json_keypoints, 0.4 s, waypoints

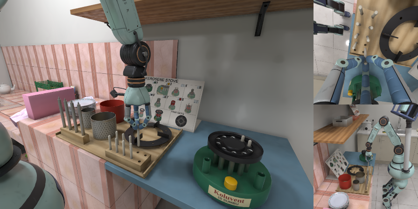R 354 -68 158, 1 0 -100, 96 -28 1, 4, tips 0 -10 146, 8 4 146, -9 5 146. Base. Camera -50 -365 406, 83 45 -32, 48 -88 1
{"arm": {"points": [352.4, -68.4, 277.9, 342.1, -65.0, 157.8, 365.0, -71.7, 158.0], "thumb": [0.0, -10.2, 145.8], "index": [7.9, 4.4, 146.2], "middle": [-9.2, 5.2, 146.0]}, "base": [0.0, 0.0, 0.000]}

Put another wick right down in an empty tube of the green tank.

{"arm": {"points": [404.4, -205.6, 346.8, 395.2, -203.6, 226.7, 414.9, -207.4, 226.9], "thumb": [0.0, -2.5, 142.5], "index": [-2.1, -1.1, 140.6], "middle": [0.9, -0.2, 140.4]}, "base": [-0.1, 0.2, 0.000]}
